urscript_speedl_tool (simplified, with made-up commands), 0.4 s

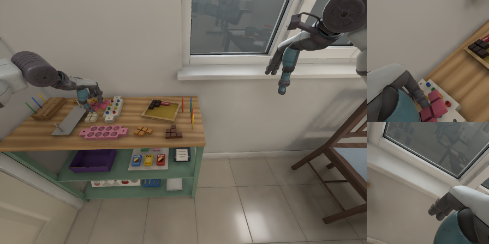R 335 240 465, 0 100 0, 17 0 99, 119, tips 21 -14 152, 30 130 154, 6 130 155. L -422 409 532, -3 100 1, -18 0 -98, 28, tips 21 -25 153, 22 -90 155, 9 -55 79. Base. Camera 521, 0 70 71, 100 0 0

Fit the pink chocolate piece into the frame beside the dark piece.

right: speedl(in_tool([0.000, 0.000, 0.000, 0.00, 0.00, 0.00]), a=5)
right: rq_move(0)
right: set_thumb([0.000, 0.000, 0.000])
right: set_index([0.000, 0.000, 0.000])
right: set_middle([0.000, 0.000, 0.000])
left: speedl(in_tool([0.173, -0.087, -0.001, 0.01, 0.00, 1.20]), a=5)
left: rq_move(228)
left: set_thumb([0.000, 0.000, 0.000])
left: set_index([0.000, 0.000, 0.000])
left: set_middle([0.000, 0.000, 0.000])
set_base([0.000, 0.000, 0.000])
